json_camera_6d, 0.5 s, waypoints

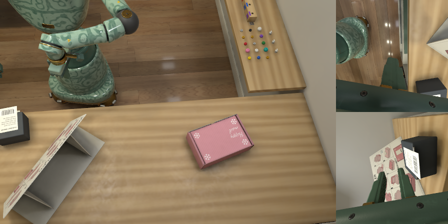R -733 -92 1195, 24 95 -22, -12 26 96, 24. L -427 -154 1206, -7 41 91, -20 89 -42, 0. Base. Camera 1243, 7 -42 -91
{"right": {"position": [-0.733, -0.092, 1.195], "rotation": [-0.963, 0.202, -0.177, -0.122, 0.257, 0.959], "gripper": 0.024}, "left": {"position": [-0.427, -0.154, 1.206], "rotation": [0.978, 0.206, -0.023, -0.196, 0.886, -0.419], "gripper": 0.000}, "base": [0.000, 0.000, 0.000]}

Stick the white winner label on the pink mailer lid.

{"right": {"position": [-0.721, -0.073, 1.222], "rotation": [-0.964, 0.204, -0.170, -0.108, 0.285, 0.952], "gripper": 0.030}, "left": {"position": [-0.427, -0.154, 1.206], "rotation": [0.978, 0.206, -0.022, -0.196, 0.886, -0.419], "gripper": 0.000}, "base": [0.000, 0.000, 0.000]}
